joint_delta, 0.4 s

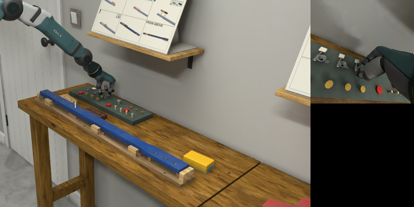R joints -84 60 74 8 13, 118 712 906, -13 4 -99, 29 96 0, 5, tips 15 32 124, 16 59 125, 6 44 68. Torso joints 709. Base. Camera 1378 -247 1547, -64 66 -39, 70 71 5

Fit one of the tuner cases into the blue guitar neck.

R500468511521500495t502518494i503483494m500500495 B500500500
